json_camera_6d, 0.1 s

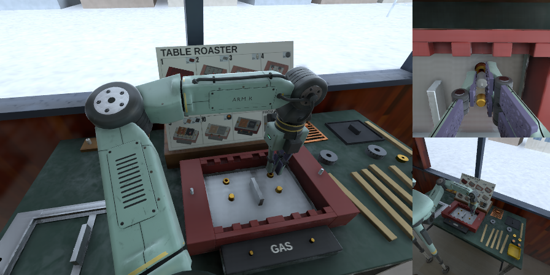R 197 85 535, 0 76 65, 98 -11 13, 11. Base. Camera 477, 0 -76 -65
{"arm": {"position": [0.197, 0.085, 0.535], "rotation": [-0.175, -0.641, 0.747, 0.985, -0.115, 0.132], "gripper": 0.011}, "base": [0.000, 0.000, 0.000]}

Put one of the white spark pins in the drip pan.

{"arm": {"position": [0.197, 0.088, 0.538], "rotation": [-0.175, -0.641, 0.747, 0.984, -0.115, 0.132], "gripper": 0.000}, "base": [0.000, 0.000, 0.000]}
